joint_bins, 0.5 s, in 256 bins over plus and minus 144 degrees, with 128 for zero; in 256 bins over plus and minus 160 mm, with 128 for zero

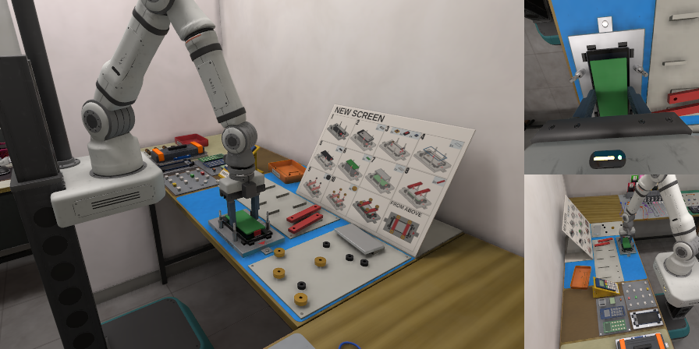R joints 57 35 124 0 21 33, 294 -360 865, 0 0 -100, 100 0 0, 57. Torso joints 543. Base. Camera -90 -1068 1305, 49 79 -37, 84 -54 -3

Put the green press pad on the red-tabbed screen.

128 129 128 128 127 128 125 128 128 128 128
